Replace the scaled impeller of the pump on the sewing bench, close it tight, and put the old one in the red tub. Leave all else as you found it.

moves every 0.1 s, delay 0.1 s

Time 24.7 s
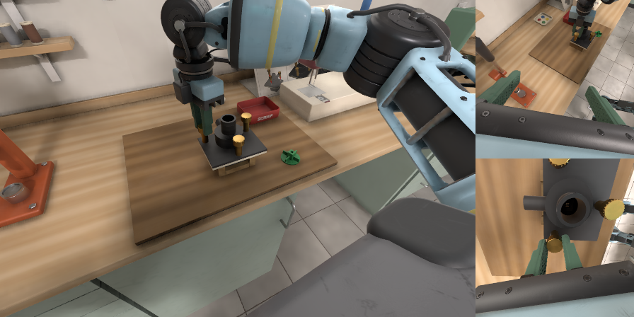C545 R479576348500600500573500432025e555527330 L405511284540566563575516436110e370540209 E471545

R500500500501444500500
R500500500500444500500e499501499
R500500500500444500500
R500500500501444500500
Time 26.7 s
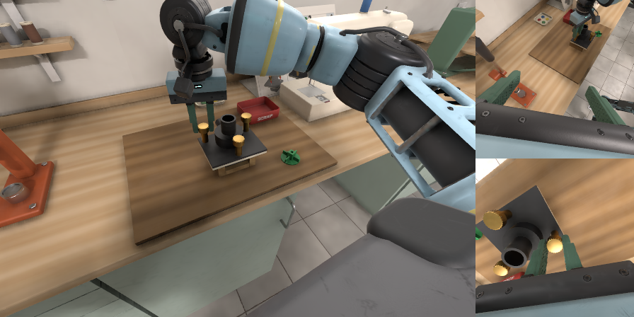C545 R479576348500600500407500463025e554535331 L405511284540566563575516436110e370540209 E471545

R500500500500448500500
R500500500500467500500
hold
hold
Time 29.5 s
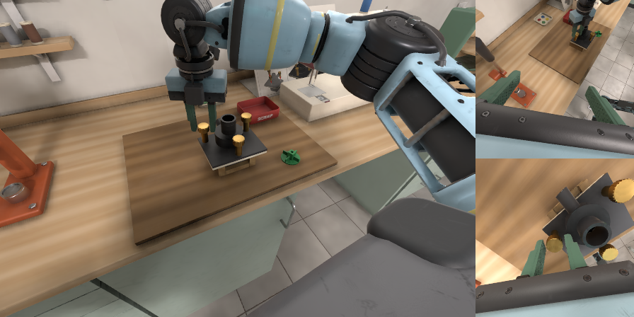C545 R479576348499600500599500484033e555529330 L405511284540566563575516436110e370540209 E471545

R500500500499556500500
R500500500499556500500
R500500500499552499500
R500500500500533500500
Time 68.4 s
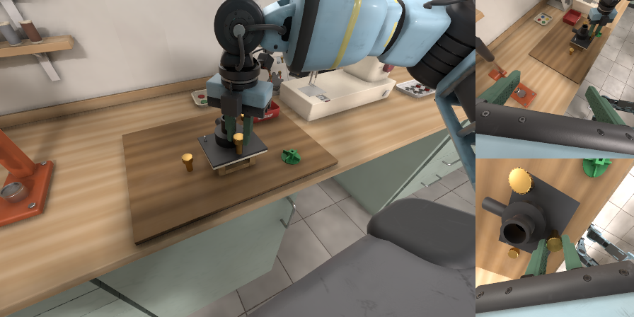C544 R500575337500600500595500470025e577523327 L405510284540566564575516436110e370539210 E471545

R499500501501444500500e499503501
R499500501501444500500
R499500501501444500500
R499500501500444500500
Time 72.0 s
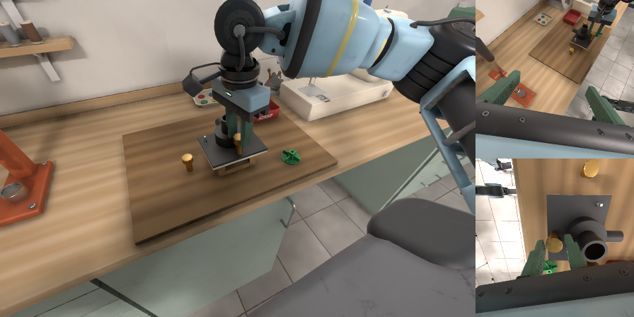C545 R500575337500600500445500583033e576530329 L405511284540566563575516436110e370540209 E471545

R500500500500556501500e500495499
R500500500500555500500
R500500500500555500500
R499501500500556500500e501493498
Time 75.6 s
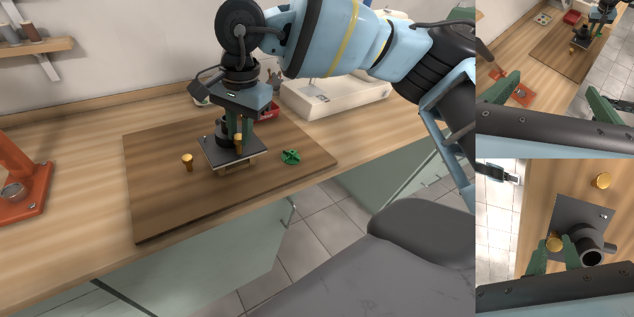C545 R500575337500600500409500541025e576531329 L405511284540566563575516436110e370540209 E471545

R499500500500444500500
R500500500500444500500e500502501
R500500500500444500500
R500500500500444500500
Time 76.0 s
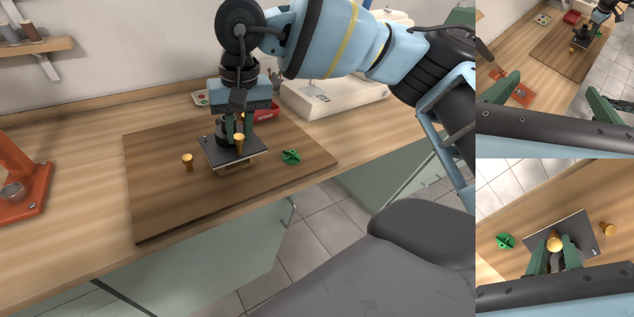C545 R500574337500600500409500460025e576532329 L405510284540566563575516436110e370539210 E471545

R500500500500444500500
R500500500500448500500e500501500
R500498500501468500500
R500496500501488500500
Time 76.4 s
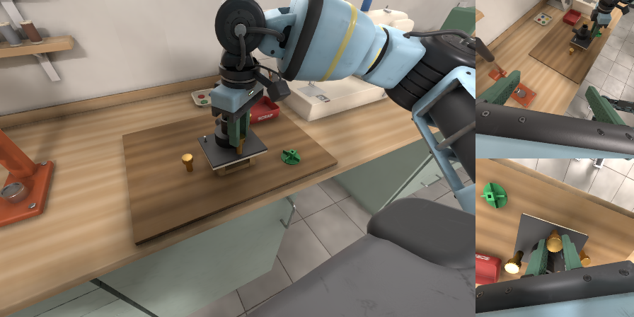C545 R500575337500600500455500411025e576534330 L405511284540566564575516436110e370540209 E471545

hold
R500498500
hold
hold
R500489500500509500500
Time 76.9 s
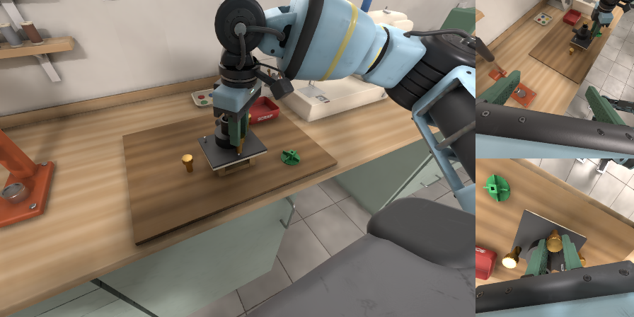C545 R500574337500600501457500410025e576534330 L405511284540566563575516436110e370540209 E471545

R503481502500517500500
R515485515500519500500
R529495528499519500500
R536500536499519500500
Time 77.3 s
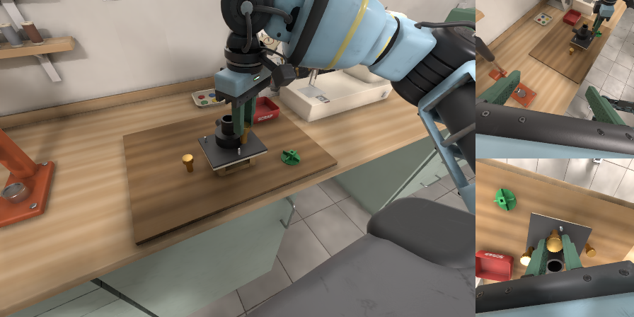C544 R504569342500600501438500422025e577532330 L405511284540566564575516436110e370540210 E471545

R536503536500519500500
R530513531500520500500
R523525524500520500500
R514536515501519500500
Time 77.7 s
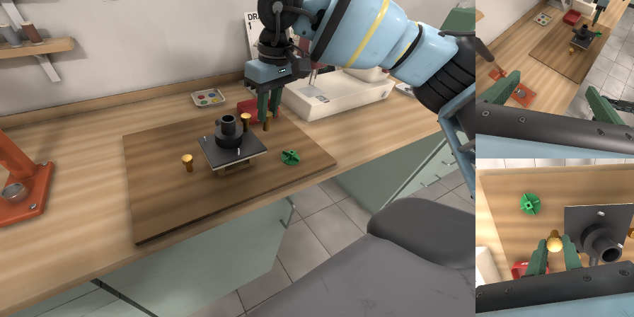C545 R518573356500600499418500443025e587535327 L405511284540566564575516436110e370540209 E471545

R505542506501519500500e507513499
R500537500500519500500e505509499
R499526499500518500500e502508500
R499516500500512500500
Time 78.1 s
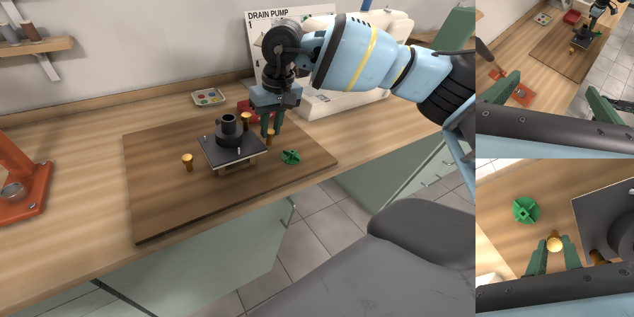C545 R521588358500600500405500469025e591540326 L405510284540566563575516436110e370539209 E471545

R500511500
hold
R500501500
hold
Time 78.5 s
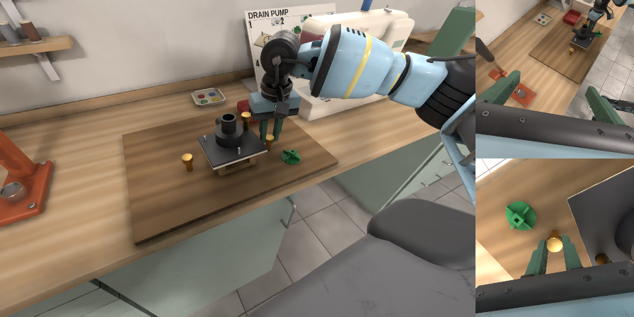C545 R521592358500600500403500476025e591541326 L405510284540566563575516436110e370539210 E471545

hold
R500500500500500500515
R500500500500500500511
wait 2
R500493500500504500500
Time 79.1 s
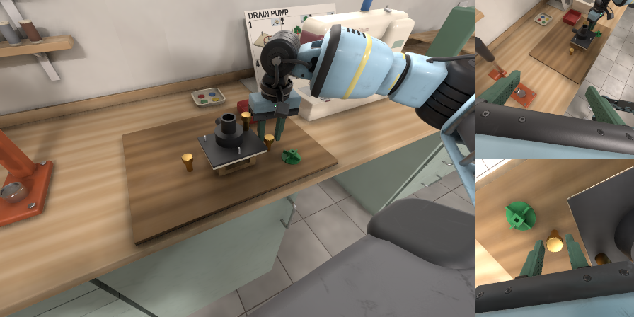C545 R521592358500600500403500476036e591541326 L405510284540566563575516436110e370539210 E471545

R500481500500512500500
R500467499500517500500
R501454499500519500500
R495450500500520500500
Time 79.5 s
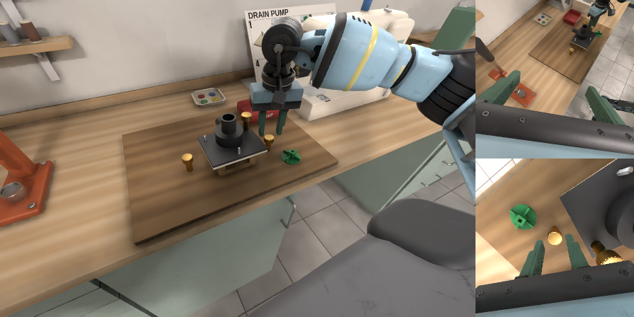C545 R521584358500600500400500491036e591539326 L405510284540566563575516436110e370539210 E471545

R483455501500519500500
R471470503500519500500
R461488505500519500500e463487507
R465504505499519500500
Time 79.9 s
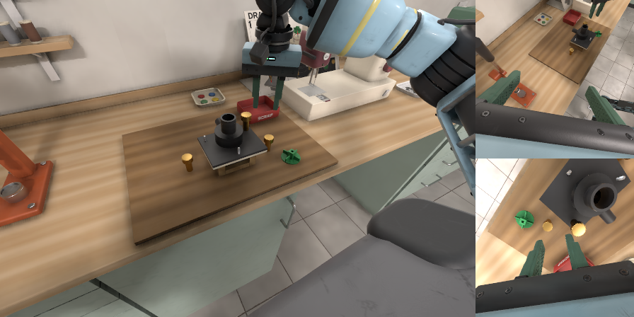C545 R512566359500600500403500524036e578530329 L405510284540566563575516436110e370539210 E471545

R481513503500519500500
R495515501500515500500
R500507500500507501500
hold
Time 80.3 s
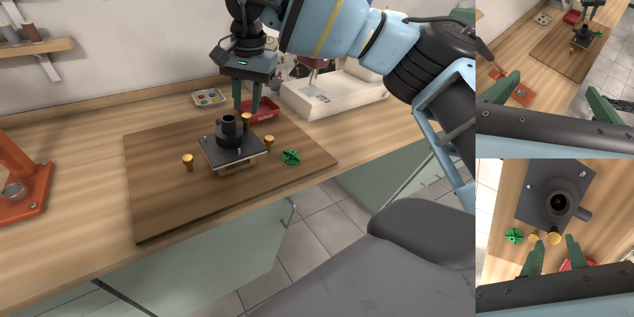C545 R504571360500600500411500546036e574532330 L405511284540566563575516436110e370540209 E471545

R500500500500500500500
hold
R500503500500504500497
R500509500500512500497
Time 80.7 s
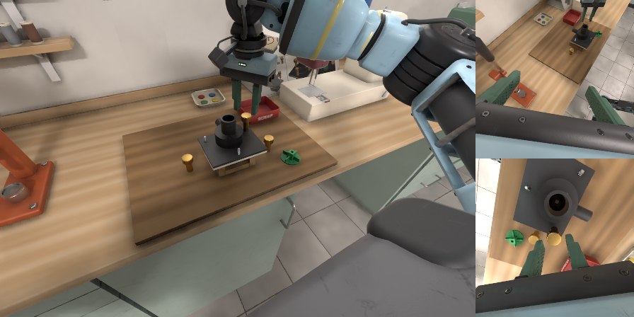C545 R504571360500600500411500546036e574532330 L405511284540566563575516436110e370540209 E471545

R500513500500518500500
R500513500500520500500
R501509500500526500500
R501504500500539500500
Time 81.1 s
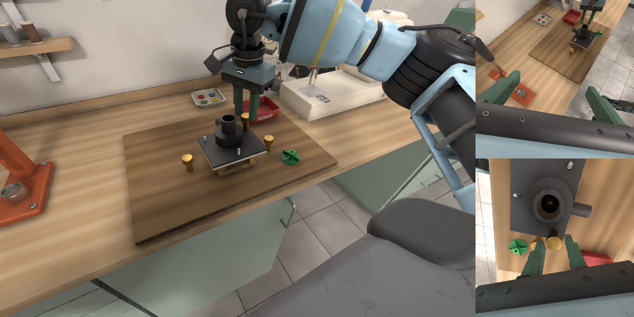C545 R504576360500600500428500569033e575534330 L405511284540566563575516436110e370540209 E471545

R500501500500548500500e502495499
R499500500500551500500
R499499500500551500500
R500500500500551500500
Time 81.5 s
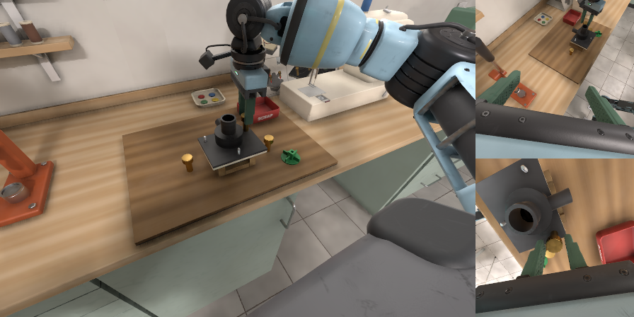C545 R504576360500600500489500599033e575532330 L405511284540566563575516436110e370540209 E471545

R501500500500551500500
R500500500500551500500
R500500500500551500500
R500500500500551500500e501497500
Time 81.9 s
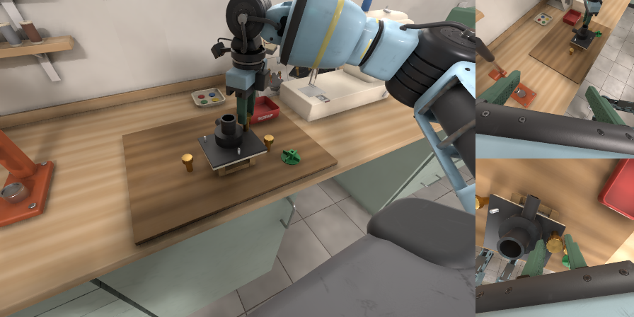C545 R505576360500600500553499585033e575532330 L405511284540566563575516436110e370540209 E471545

R500500500500551501500
R500499500500552501500
R500500500499552500500
R500500500499551500500e499495499
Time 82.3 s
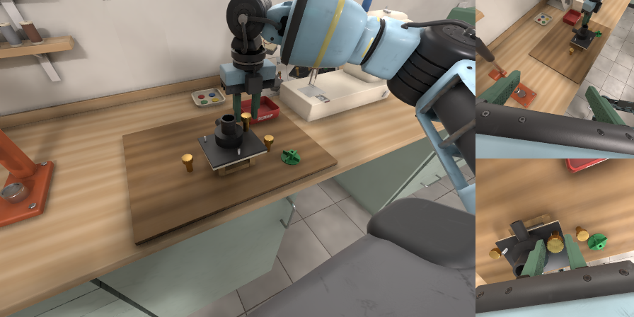C545 R505576360500600501599500515033e575531330 L405511284540566563575516436110e370540209 E471545

R500500500500551500500
R500500500500551500500
R500501499499551500500
R499500500499551500500
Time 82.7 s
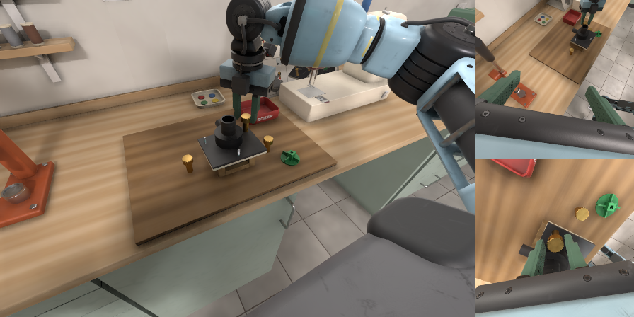C544 R504577360500600500582500442033e575531330 L405512284540566563575516436110e370540209 E471545

R500500500500551500500e499495499
R500500500500551500500
R500499500500540500500
R500499500500520500500
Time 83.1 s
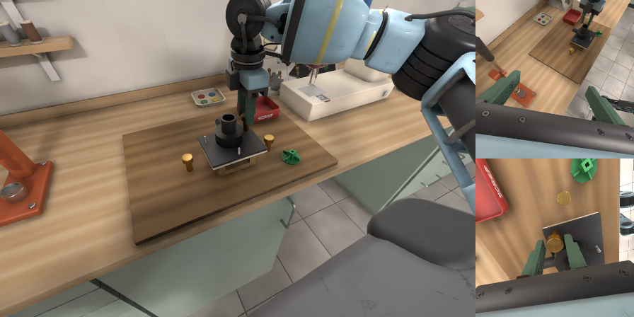C545 R505576360500600500528500404033e575528329 L405511284540566563575516436110e370539210 E471545

hold
hold
R500500500500499500485
hold
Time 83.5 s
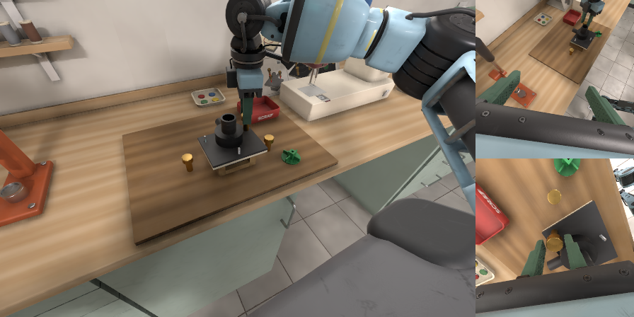C545 R504576360500600501511500401033e575528329 L405510284540566563575516436110e370539209 E471545

hold
hold
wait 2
R500500500500477500490
R500500500500454500500
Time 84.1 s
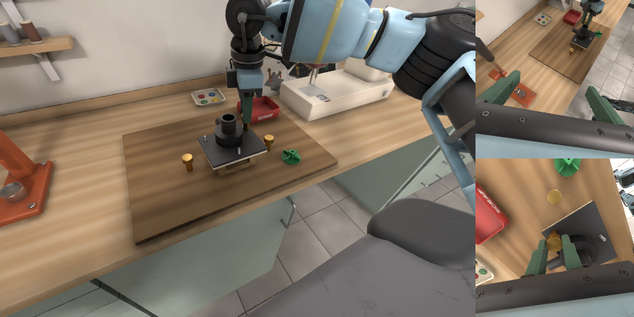C545 R504576360500600500515500401025e575528329 L405510284540566563575516436110e370539210 E471545

R500500500500445500500e501502500
R500500501500444500500
R500500501500444500500
R500500501501444500500
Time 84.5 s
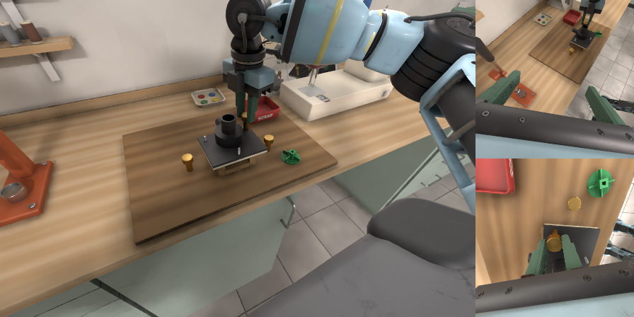C544 R504576360500600500576500435025e575529329 L405511284540566564575516436110e370539210 E471545

R500500501501444500500e501502500
R500500501501444500500
R499500501501444500500
R499500501501444500500
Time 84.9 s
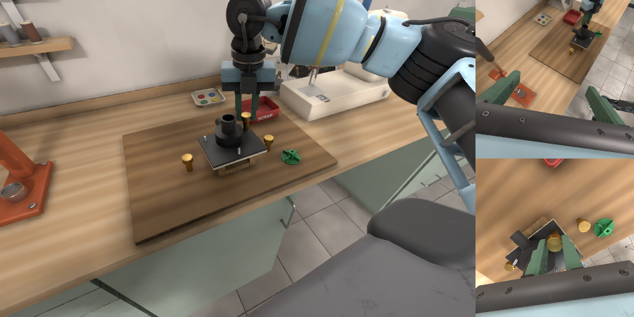C544 R505576360500600500599500513025e575531329 L405511284540566564575516436110e370539210 E471545

R499500501501444500500e500501501
R499500501501444500500
R498500501501444500500
R498500501501444501500
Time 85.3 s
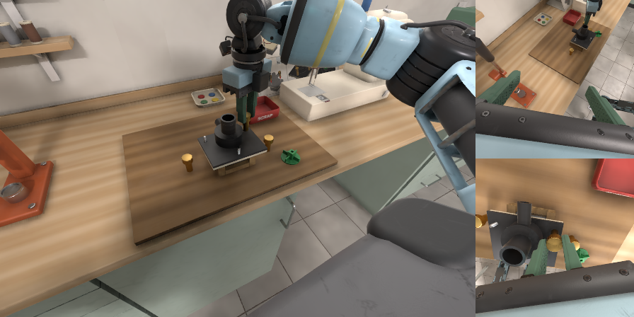C545 R505576360501600500557500582025e575532330 L405511284540566563575516436110e370540210 E471545

R498500500501444501500e501499500
R498500500501444501500
R498500500501444500500
R498500499501444500500
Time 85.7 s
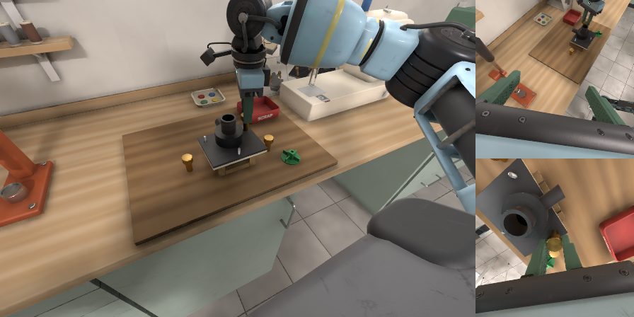C545 R505576360501600500468500595025e575533330 L405511284540566563575516436110e370540209 E471545

R498500499500444501500
R498500499500444501500
R498500499500444501500e500499500
R498500499500443501500
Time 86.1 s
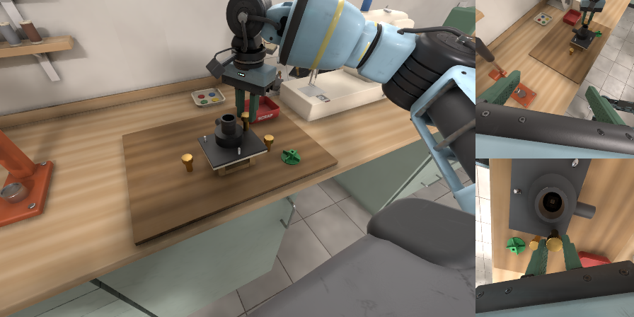C545 R505576360501600500413501550025e575534330 L405511284540566563575516436110e370539209 E471545

R499500498500443501500
R499500498500444501500
R499500498500444500500
R499500499500448500500
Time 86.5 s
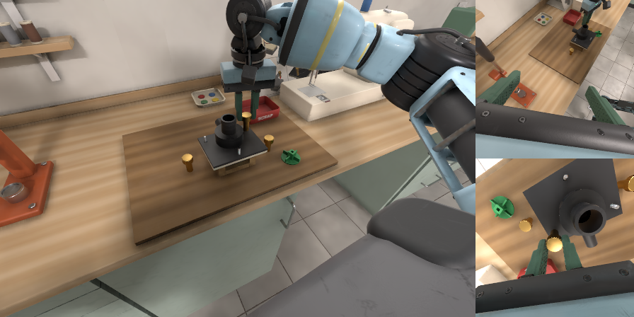C545 R505576360500600500405501469025e575535330 L405511284540566563575516436110e370540209 E471545

R500500499500467500500
hold
R500500499500498501500
hold
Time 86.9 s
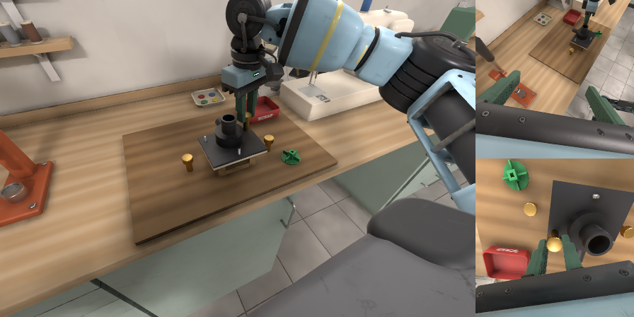C545 R505576360501600500432501427025e574536330 L405511284540566563575516436110e370540209 E471545

hold
R500500499500523500514e502496499
R500500499499546500508
R500500499499556501500
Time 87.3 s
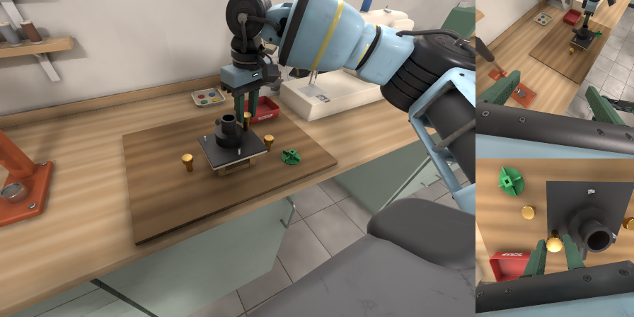C545 R505576360500600500412501453036e574534330 L405511284540566563575516436110e370540209 E471545

R500500500500556501500
R500500501500556500500
R500500500500556500500e499495500
R500500500500556500500
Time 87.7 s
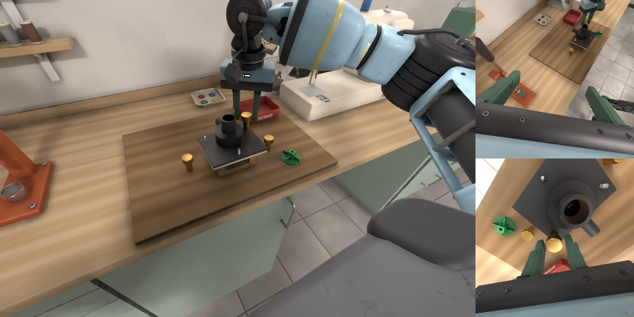C545 R504576360500600500403500524033e575535330 L405511284540566563575516436110e370539209 E471545

R500499500500556500500
R500500500499556501500
R500500500500556501500
R500500500500556500500e499496500
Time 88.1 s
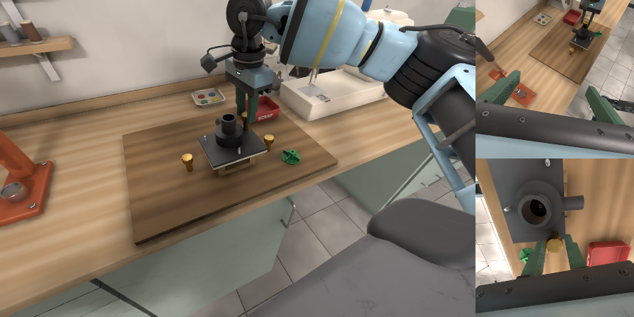C545 R505576360500600500462500593033e575533330 L405510284540566563575516436110e370539209 E471545

R499500500500556500500
R499500500499556500500
R500501500499555500500
R501500500500555500500
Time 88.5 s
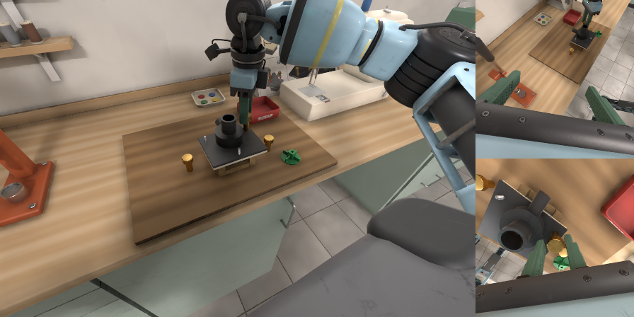C545 R504576360500600500543500590033e575532330 L405511284540566563575516436110e370540209 E471545

R501500500500556500500e502496500
R500500500500556500500
R499499500500556500500
R499500500500556500500
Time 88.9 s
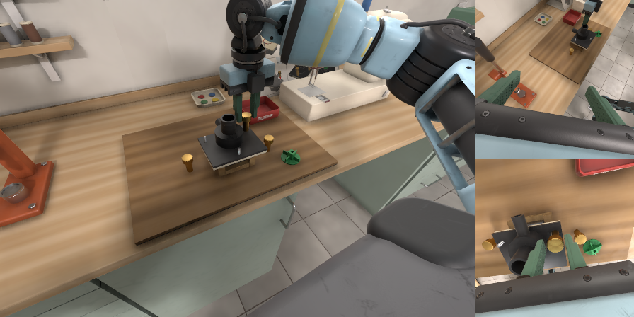C545 R504576360500600500592500539033e575532330 L405511284540566563575516436110e370540209 E471545

R500500500500556500500e501494498
R500500500500556500500
R500499500500556500500
R500500500499556500500
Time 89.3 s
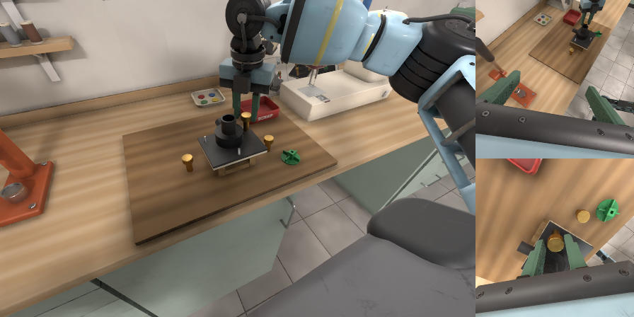C545 R504576360500600501586500449033e575530329 L405511284540566563575516436110e370540209 E471545

R500500500499556500500
R500501500500556500500
R500500500500552500500e500495499
R500500500500532500500
